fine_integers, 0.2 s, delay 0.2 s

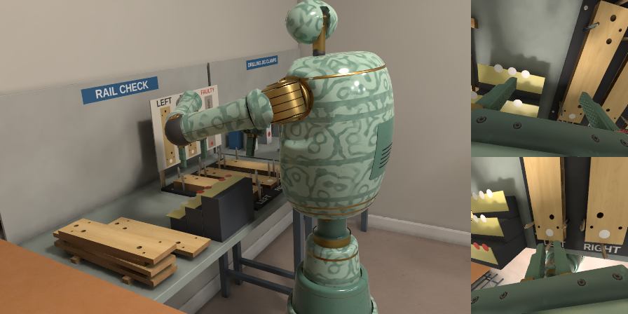R 366 -97 170, -5 37 -93, 13 -92 -38, 15. L 499 84 182, 0 0 -100, 0 -100 0, 110. Base. Camera -444 1205 623, 54 -79 -29, -84 -54 -6
36586,-9708,17001,-27494,-1874,312,1549,49875,8352,18223,-31398,-48,-62,10969,0,0,0

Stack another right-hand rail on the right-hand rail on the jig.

36598,-9735,16985,-27492,-1875,314,1549,49867,8316,18224,-31398,-49,-61,11000,467,1612,122
